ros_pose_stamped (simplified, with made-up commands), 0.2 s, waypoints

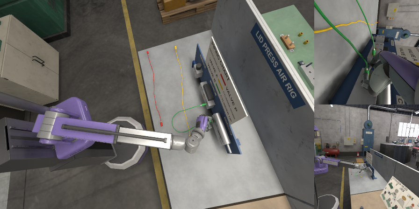R 811 -334 83, 76 -21 -62, 27 96 0, 0, tips 19 36 103, 19 60 104, 7 32 69, -8 29 63, -17 31 56. Base. Camera 585 -406 980, 0 34 -94, 88 -44 -16
pose: {position: {x: 0.8111, y: -0.3344, z: 0.0826}, orientation: {x: 0.123, y: 0.891, z: -0.060, w: 0.432}}
gripper: {position: 0.0000}
thumb: {thumb_x: 0.0191, thumb_y: 0.0364, thumb_z: 0.1034}
index: {index_x: 0.0186, index_y: 0.0596, index_z: 0.1042}
middle: {middle_x: 0.0071, middle_y: 0.0322, middle_z: 0.0691}
ring: {ring_x: -0.0081, ring_y: 0.0287, ring_z: 0.0632}
little: {little_x: -0.0170, little_y: 0.0311, little_z: 0.0556}
base: {forward: 0.0000, left: 0.0000, turn_left: 0.000}

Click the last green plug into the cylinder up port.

pose: {position: {x: 0.8168, y: -0.3367, z: 0.0821}, orientation: {x: 0.123, y: 0.891, z: -0.060, w: 0.432}}
thumb: {thumb_x: 0.0201, thumb_y: 0.0514, thumb_z: 0.0934}
index: {index_x: 0.0216, index_y: 0.0466, index_z: 0.0972}
middle: {middle_x: 0.0071, middle_y: 0.0322, middle_z: 0.0701}
ring: {ring_x: -0.0085, ring_y: 0.0289, ring_z: 0.0618}
little: {little_x: -0.0161, little_y: 0.0312, little_z: 0.0560}
base: {forward: 0.0001, left: 0.0000, turn_left: 0.000}
